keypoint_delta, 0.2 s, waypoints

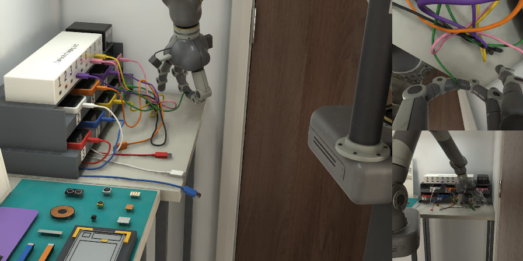R 8 517 1425, 8 96 26, -55 -17 82, 0, tips 0 -11 158, 30 93 177, 0 7 160, -30 92 177. Base. Camera 1415, 2 39 92, 100 -4 0

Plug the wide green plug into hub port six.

R500500500500500500500500500t500506496i500501499m500489494r500501500 B500500500
